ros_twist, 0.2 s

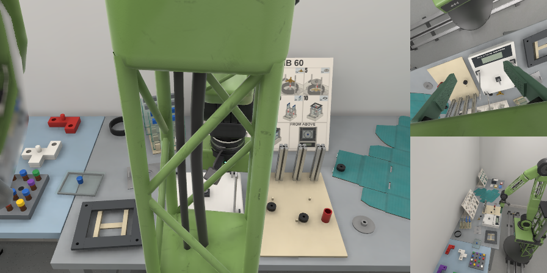R 391 -44 229, 0 0 -100, 12 99 0, 104. Base. Camera -127 -1 814, 77 0 -64, -1 -100 -1

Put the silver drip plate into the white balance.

twist: {linear: {x: 0.000, y: 0.000, z: 0.000}, angular: {x: 0.00, y: 0.00, z: 0.00}}
gripper: {position: 0.104}
cmd_vel: {linear: {x: 0.000, y: 0.067}, angular: {z: 0.01}}
